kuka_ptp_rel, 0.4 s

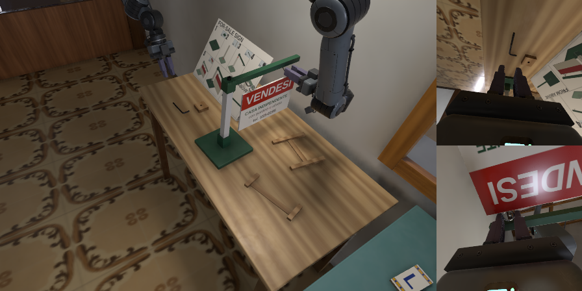R joints 28 59 -106 62 60 84 76, 262 -322 267, -6 100 -3, -100 -6 4, 24. L joints -35 40 -73 114 22 -39 -34, -66 40 163, 3 -42 -91, 100 6 1, 22. Torso joints 629. Base. Camera -431 -896 790, 38 56 -74, 84 -53 3

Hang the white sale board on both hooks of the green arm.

R: PTP_REL {A1 2.54, A2 -0.75, A3 -4.91, A4 1.36, A5 1.49, A6 -3.16, A7 -0.05}
R: GRIP(0.0)
